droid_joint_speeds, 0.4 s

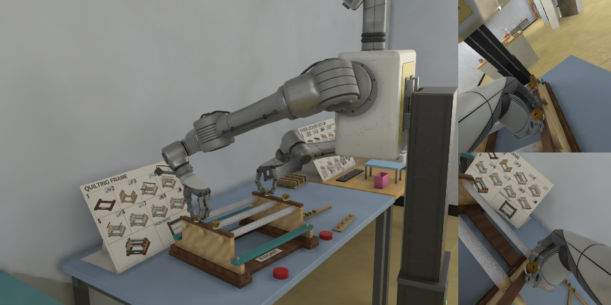R joints 7 51 -40 122 11 -67 58, 513 -299 181, -1 0 -100, 100 0 -1, 23, tips 15 30 134, 26 70 135, 7 69 135, -11 46 60. L joints 69 11 -76 46 99 -103 -141, 618 64 182, -1 0 -100, 99 -14 -1, 24, tips 15 -30 134, 26 -69 135, 7 -71 136, -11 -47 60. Torso joints 931. Base. Camera -211 1291 739, 48 -85 -22, -87 -49 -3

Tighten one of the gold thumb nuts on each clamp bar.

[0.45, 0.64, -0.49, -0.12, 1.19, 1.13, -1.47, 0.71, -0.001, -0.010, 0.001, 0.000, 0.005, 0.000, 0.000, 0.008, 0.000, 0.000, 0.001, 0.003, -0.23, 0.49, 0.28, 0.58, 0.32, 0.72, 1.51, 0.69, -0.003, 0.008, 0.000, 0.001, -0.013, 0.001, 0.000, -0.009, 0.000, 0.000, 0.001, 0.005, 0.000, 0.000, 0.000, 0.000]
